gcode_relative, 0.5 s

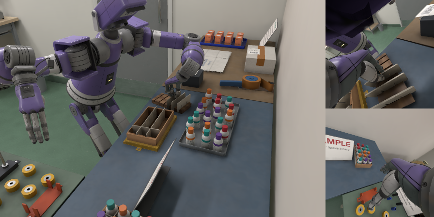R 330 -540 274, 0 0 -100, 86 -50 0, 96, tips 15 -12 123, 21 106 124, 4 106 125, -13 107 122. L 343 164 62, 0 0 -100, 100 -1 0, 0, tips 15 -38 125, 25 -53 126, 6 -53 126, -10 -41 66. Base. Camera 1017 -839 741, -51 68 -53, 81 59 -2

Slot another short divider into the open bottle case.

T2 G91 G1 X0.5 Y-0.6 Z12.7 A0.0 B0.0 C0.0 S0.0
T2 M100 (thumb) 1.5 -11.1 -4.8
T2 M100 (index) -2.2 4.1 -2.5
T2 M100 (middle) -0.8 3.5 -2.5
T2 M100 (ring) 0.0 -0.1 -4.4
